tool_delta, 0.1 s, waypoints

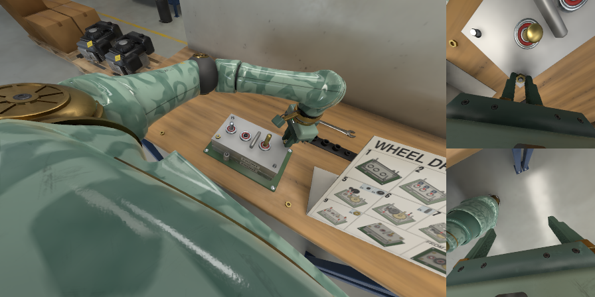R 445 409 -355, 1 100 -1, 77 -1 -64, 110. L 223 435 281, 0 100 0, -8 0 100, 20. Base. Head 40 60. Camera 538, 0 87 50, 100 0 0

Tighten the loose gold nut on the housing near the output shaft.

R501500500500500502500 L498501499500499499507 B500500500
